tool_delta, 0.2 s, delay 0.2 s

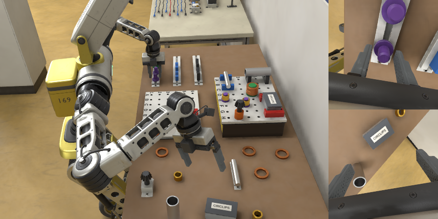R 72 752 700, 30 94 -17, 78 -34 -53, 110. L -104 933 1499, 0 100 0, 100 0 -3, 39. Base. Camera 976, -4 61 79, 100 6 0

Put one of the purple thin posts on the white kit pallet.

R500500500 L500500505500500499461 B500500500
